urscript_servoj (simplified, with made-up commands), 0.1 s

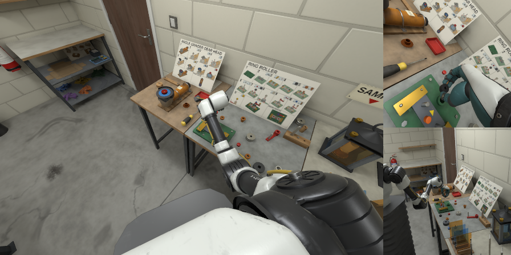R joints 21 12 91 -10 -80 34, 532 -364 112, 0 0 -100, 81 -59 1, 18, tips 16 31 124, 24 64 125, 6 62 125, -10 42 56, -22 42 51. Torso joints 456. Base. Head -22 52. Camera 61 -33 701, 57 -23 -79, -38 -93 0
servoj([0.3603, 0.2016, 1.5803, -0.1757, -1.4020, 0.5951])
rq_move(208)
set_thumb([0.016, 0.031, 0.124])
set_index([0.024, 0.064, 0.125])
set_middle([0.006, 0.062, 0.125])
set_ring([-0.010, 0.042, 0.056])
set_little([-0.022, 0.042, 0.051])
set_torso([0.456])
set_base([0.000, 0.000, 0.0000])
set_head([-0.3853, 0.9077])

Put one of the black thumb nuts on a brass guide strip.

servoj([0.3228, 0.0412, 1.6226, -0.2946, -1.3872, 0.5255])
rq_move(247)
set_thumb([0.016, 0.046, 0.119])
set_index([0.022, 0.058, 0.123])
set_middle([0.006, 0.054, 0.122])
set_ring([-0.011, 0.042, 0.056])
